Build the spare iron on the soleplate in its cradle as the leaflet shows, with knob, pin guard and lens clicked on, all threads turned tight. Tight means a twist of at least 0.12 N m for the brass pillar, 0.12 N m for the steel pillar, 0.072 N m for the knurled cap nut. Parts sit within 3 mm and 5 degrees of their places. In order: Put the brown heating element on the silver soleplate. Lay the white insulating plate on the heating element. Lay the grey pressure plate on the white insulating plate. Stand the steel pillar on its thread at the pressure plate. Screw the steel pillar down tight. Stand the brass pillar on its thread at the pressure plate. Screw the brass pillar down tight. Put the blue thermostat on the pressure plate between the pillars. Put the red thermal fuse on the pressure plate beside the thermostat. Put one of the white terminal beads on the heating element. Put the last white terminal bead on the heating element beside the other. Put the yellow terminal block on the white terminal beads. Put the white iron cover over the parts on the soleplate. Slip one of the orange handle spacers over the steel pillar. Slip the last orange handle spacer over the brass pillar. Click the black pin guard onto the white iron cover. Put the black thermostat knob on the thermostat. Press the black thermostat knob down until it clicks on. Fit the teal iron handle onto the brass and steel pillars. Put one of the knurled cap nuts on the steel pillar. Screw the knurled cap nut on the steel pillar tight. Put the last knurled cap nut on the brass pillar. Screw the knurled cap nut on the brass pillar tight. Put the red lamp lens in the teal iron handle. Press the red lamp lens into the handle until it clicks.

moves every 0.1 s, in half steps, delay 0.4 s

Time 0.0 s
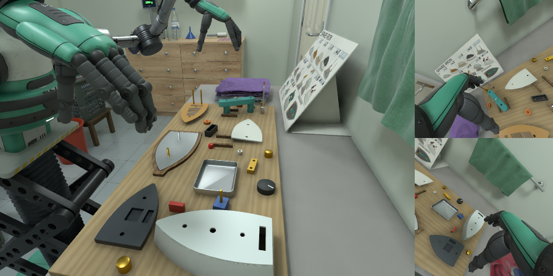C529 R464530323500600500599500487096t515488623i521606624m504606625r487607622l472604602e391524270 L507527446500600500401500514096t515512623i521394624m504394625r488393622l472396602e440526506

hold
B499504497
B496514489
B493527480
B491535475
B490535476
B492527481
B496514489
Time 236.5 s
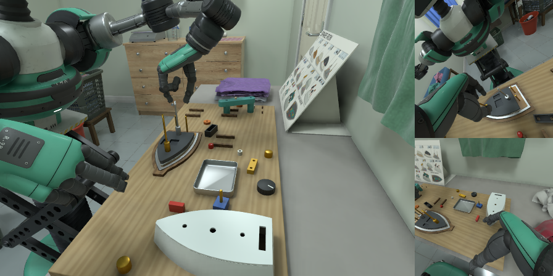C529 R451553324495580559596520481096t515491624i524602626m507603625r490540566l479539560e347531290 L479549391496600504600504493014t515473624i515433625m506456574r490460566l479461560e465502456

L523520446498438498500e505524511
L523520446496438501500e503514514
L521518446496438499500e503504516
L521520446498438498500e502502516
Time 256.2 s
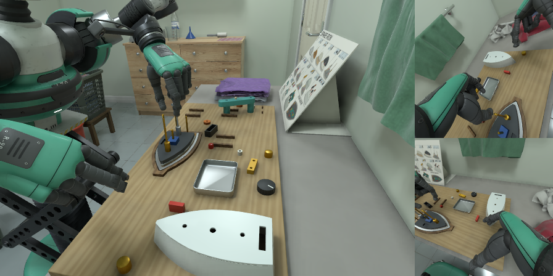C529 R451553324495580559596520480096t515491624i523602626m507603625r490540566l479539560e347531289 L476550373503600497433504574025t515481624i515425625m507456574r490460565l478461560e462494478

L511554420500466500500e482556393
L509546430500472498500e483572414
L507540441500478498500e482580428
L507532457500484500500e482564447
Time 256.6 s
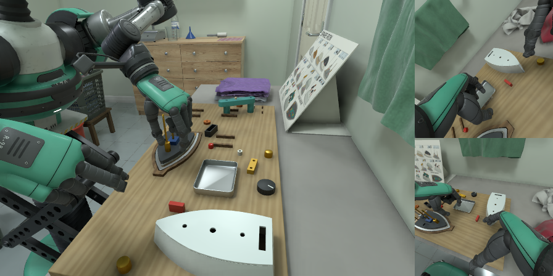C529 R451553324495580559596520481096t515491624i523602626m507603625r490540566l479539560e347531290 L478562354503600498414503551025t515481624i515425625m507456574r490460566l479461560e463497452

L504524470500490500500e484546465
L503510485e490524482
L499504496500498498500e497510495
L500500502
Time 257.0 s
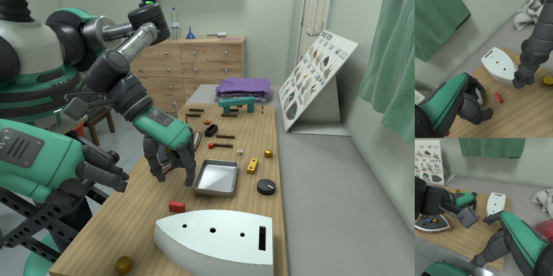C529 R451553324495580559596520480096t515491624i523602626m507603625r490540566l479539560e347531290 L480571339503600499405503531025t515481624i515425625m507456574r490460566l479461560e459511432

hold
hold
hold
L498512500e500518500
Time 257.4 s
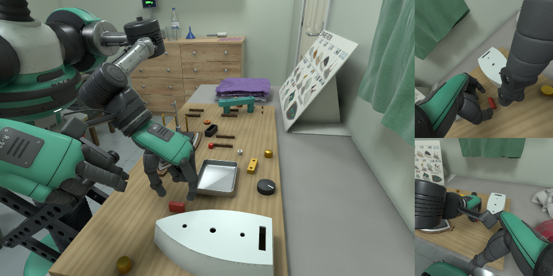C529 R451553324495580559596520481096t515491624i524602626m507603625r490540566l479539560e347531290 L481574334503600499404503526025t515481624i515425625m507456574r490460566l479461560e456517427

L498526500500498500500e500534498
L500530500e498534498
L500522500e498526498
L498510500
